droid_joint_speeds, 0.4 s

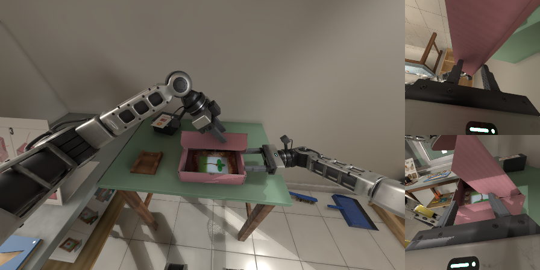R joints 51 45 -78 65 -16 69 -115, 471 -141 82, -1 99 -13, 100 1 0, 70. L joints 68 22 -60 92 86 -77 152, 468 -36 211, 2 -62 -79, 100 1 2, 42. Torso joints 374. Base. Head 4 41. Camera 123 6 505, 75 5 -66, 7 -100 0

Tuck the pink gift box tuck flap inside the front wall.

[0.00, 0.00, 0.00, 0.00, 0.00, 0.00, 0.00, 0.36, -0.26, 0.27, -0.25, 0.71, -0.85, 0.49, 0.21, 0.62, -0.001, 0.000, 0.000, 0.000, 0.00, 0.00]
